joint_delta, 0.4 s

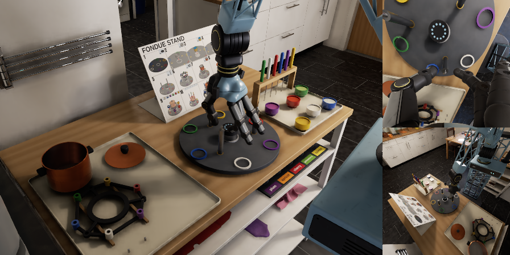R joints -5 33 -16 125 22 24 146, 573 -80 136, 0 0 -100, -100 -9 0, 38, tips 0 -34 175, 30 117 164, 0 27 177, -30 109 169. Torso joints 644. Camera 71 637 727, 55 -61 -57, -74 -67 0

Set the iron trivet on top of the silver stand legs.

R519458564493377531340536t500480501i500507494m500519500r500512491
